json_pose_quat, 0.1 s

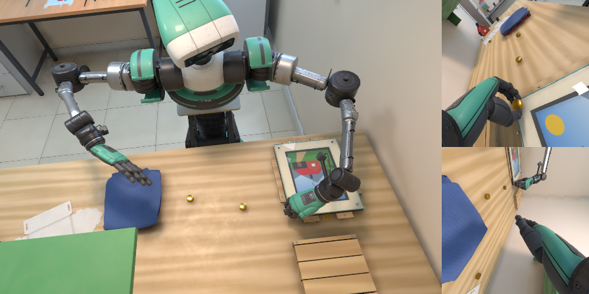R 497 -293 190, 76 -12 -64, 17 99 1, 29, tips 55 104 74, 26 141 100, 5 153 102, -18 145 97, -40 123 85. L 574 266 36, 1 2 -100, -12 99 1, 15, tips 13 -31 124, 24 -63 125, 6 -60 125, -10 -43 56, -22 -41 51. Base. Camera 897 38 922, -57 0 -82, 9 99 -6
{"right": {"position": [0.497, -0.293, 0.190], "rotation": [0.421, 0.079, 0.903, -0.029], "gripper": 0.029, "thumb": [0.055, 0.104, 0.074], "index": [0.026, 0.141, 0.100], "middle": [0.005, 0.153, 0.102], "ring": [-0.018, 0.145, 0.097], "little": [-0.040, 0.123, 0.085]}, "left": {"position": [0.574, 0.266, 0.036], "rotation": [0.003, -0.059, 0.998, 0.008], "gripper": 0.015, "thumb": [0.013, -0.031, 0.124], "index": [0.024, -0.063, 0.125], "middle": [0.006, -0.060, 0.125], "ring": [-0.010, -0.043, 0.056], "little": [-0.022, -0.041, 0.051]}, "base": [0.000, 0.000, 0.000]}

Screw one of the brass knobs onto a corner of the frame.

{"right": {"index": [0.027, 0.144, 0.096], "ring": [-0.017, 0.144, 0.098]}, "left": {"position": [0.571, 0.263, 0.033], "rotation": [-0.003, 0.206, 0.979, 0.005], "gripper": 0.000, "thumb": [0.018, -0.049, 0.118], "index": [0.021, -0.053, 0.121], "middle": [0.006, -0.052, 0.123], "little": [-0.021, -0.041, 0.051]}, "base": [0.000, 0.000, 0.001]}
